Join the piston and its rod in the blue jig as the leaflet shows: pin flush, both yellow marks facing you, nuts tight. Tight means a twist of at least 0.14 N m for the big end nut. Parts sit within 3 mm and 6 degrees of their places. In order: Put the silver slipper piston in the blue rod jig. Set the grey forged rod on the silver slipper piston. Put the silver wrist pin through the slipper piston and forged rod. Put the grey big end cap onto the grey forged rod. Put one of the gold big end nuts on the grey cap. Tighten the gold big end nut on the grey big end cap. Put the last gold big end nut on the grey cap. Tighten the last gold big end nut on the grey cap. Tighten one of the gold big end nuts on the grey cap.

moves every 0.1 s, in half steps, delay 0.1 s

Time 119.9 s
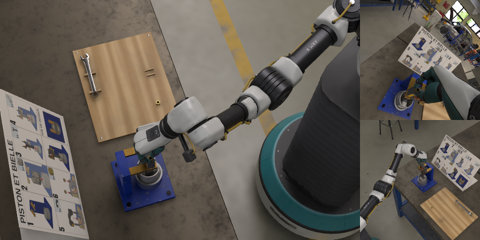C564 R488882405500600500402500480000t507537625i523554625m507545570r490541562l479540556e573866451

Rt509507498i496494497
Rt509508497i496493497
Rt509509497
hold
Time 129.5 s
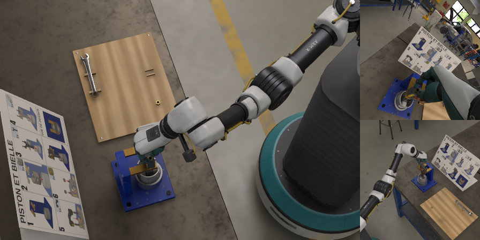C564 R488882405500600500402500480000t507537625i523554625m507545570r490541562l479540556e573866451

Rt509507498i497494497
Ri496494497
Rt509508497
Rt509509497i497492497
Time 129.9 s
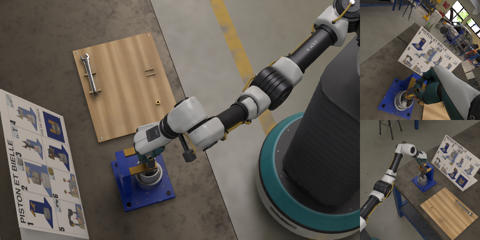C564 R488882405500600500402500480000t510535625i520556625m507545570r490541562l479540556e573866451

Rt508510497
Rt505500500i498501500
Rt503498500i499503500
Rt502496500i499505500
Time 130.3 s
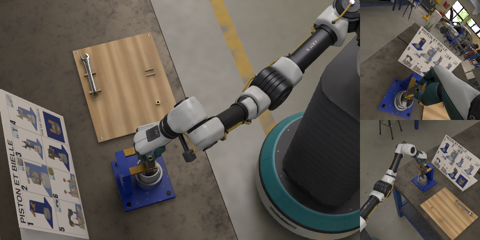C564 R488882405500600500402500480003t515533625i516558626m507545570r490541562l479540556e573866451

Rt499497500i500504500
Rt494499500i504502500
Rt490502500i509498500
Rt489505500i511495500
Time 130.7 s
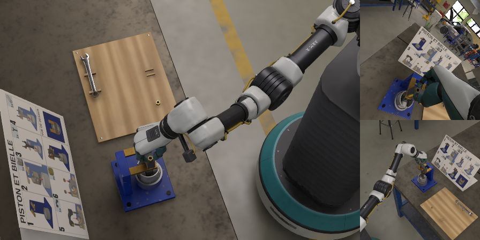C564 R488882405500600500402500480008t510531625i520561626m507545570r490541562l479540556e573866451

Rt493507499i507494499
Rt499508499i501493498
Rt506510499i496491498
Rt508510499i495490498
